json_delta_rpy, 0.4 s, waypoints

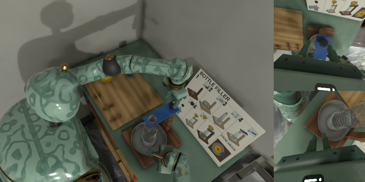R 394 -194 915, -2 46 -89, 59 72 36, 20. L 550 -62 1095, 2 0 -100, -9 -100 0, 56. Base. Camera 132 -391 1845, 34 49 -80, 84 -54 2

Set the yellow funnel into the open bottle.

{"right": {"position": {"x": 0.1, "y": 1.0, "z": 0.1}, "rotation": {"roll": -0.1, "pitch": 0.0, "yaw": 0.0}}, "left": {"position": {"x": -21.0, "y": 153.3, "z": -5.3}, "rotation": {"roll": -1.3, "pitch": -3.7, "yaw": -10.4}}}
